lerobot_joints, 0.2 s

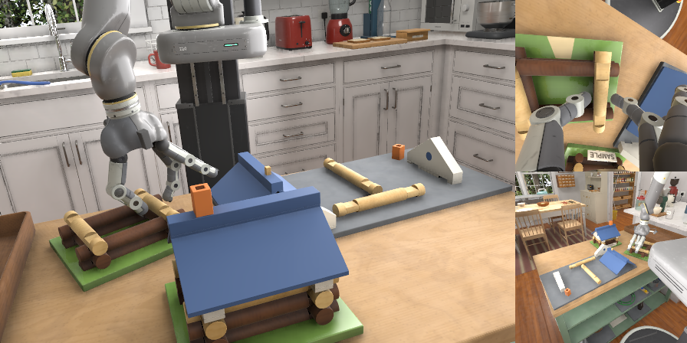R joints 10 50 0 101 -1 42 -156, 574 -65 71, -9 11 -99, -60 79 15, 34, tips 0 -30 176, 30 123 159, 0 27 178, -30 121 160. Torso joints 867. Base. Camera 1346 147 410, -93 -1 -36, 2 100 -7
{"j1.pos": 10.0, "j2.pos": 50.2, "j3.pos": -0.1, "j4.pos": 100.7, "j5.pos": -1.2, "j6.pos": 41.7, "j7.pos": -156.3, "grip.pos": 22, "thumb_x.pos": 0.0, "thumb_y.pos": -29.6, "thumb_z.pos": 175.9, "index_x.pos": 30.3, "index_y.pos": 122.6, "index_z.pos": 159.0, "middle_x.pos": 0.0, "middle_y.pos": 27.4, "middle_z.pos": 178.0, "ring_x.pos": -30.3, "ring_y.pos": 121.0, "ring_z.pos": 160.3, "t1.pos": 866.5, "forward.pos": 0.0, "left.pos": 0.0, "turn_left.pos": 0.0}

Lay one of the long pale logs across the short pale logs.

{"j1.pos": 9.4, "j2.pos": 47.1, "j3.pos": 0.0, "j4.pos": 102.2, "j5.pos": -2.1, "j6.pos": 43.4, "j7.pos": -155.7, "grip.pos": 22, "thumb_x.pos": 0.0, "thumb_y.pos": -29.1, "thumb_z.pos": 175.9, "index_x.pos": 30.3, "index_y.pos": 124.5, "index_z.pos": 157.0, "middle_x.pos": 0.0, "middle_y.pos": 27.4, "middle_z.pos": 177.9, "ring_x.pos": -30.3, "ring_y.pos": 126.0, "ring_z.pos": 156.3, "t1.pos": 866.6, "forward.pos": 0.2, "left.pos": 0.0, "turn_left.pos": 0.0}
